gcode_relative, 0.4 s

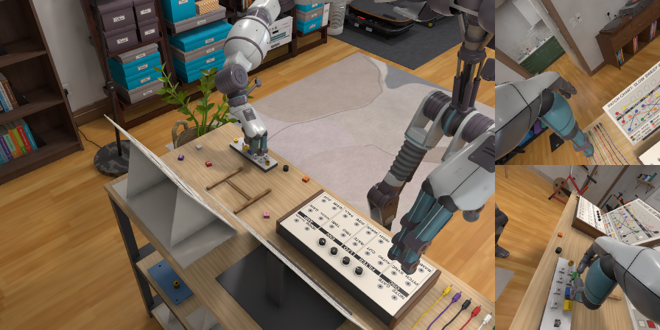R 619 -245 54, 1 1 -100, 5 100 1, 3, tips 24 41 133, 27 73 136, 9 55 79. L 771 487 484, 0 0 -100, -100 0 0, 119, tips 22 14 152, 30 -130 154, 6 -130 154. Base. Camera 1186 669 936, -38 -65 -66, -86 52 -1

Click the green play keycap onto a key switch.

T1 G91 G1 X-0.3 Y-1.7 Z-5.9 A0.0 B0.0 C0.0 S0.1
